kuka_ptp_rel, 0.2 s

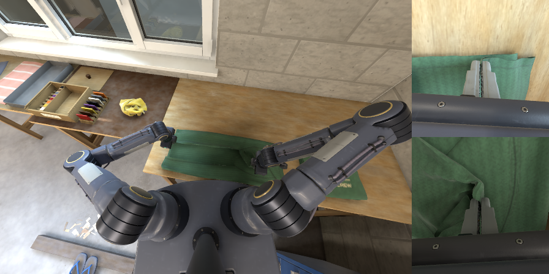R joints 49 51 20 138 -134 39 18, 278 -283 797, 13 -4 -99, -97 22 -14, 2. L joints 57 93 66 113 -125 77 139, 454 178 789, 25 -6 -97, 94 -22 26, 2. Torso joints 587. Base. Head -2 61. Camera 38 -3 1583, 48 -2 -87, -4 -100 0

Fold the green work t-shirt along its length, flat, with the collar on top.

R: PTP_REL {A1 0.38, A2 -1.19, A3 0.10, A4 0.98, A5 0.03, A6 -0.30, A7 -0.06}
R: GRIP(0.0)
L: GRIP(0.0)
